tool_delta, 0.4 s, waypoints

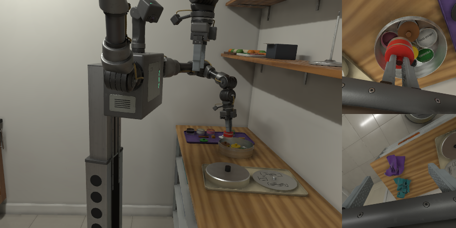R 87 57 847, 0 100 0, 21 0 98, 110. L 376 481 1596, 11 99 -12, 71 1 70, 13. Base. Camera 624, 1 24 97, 100 -5 0

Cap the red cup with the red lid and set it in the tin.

R500499500500500500500 L423492522500499501487 B500500500
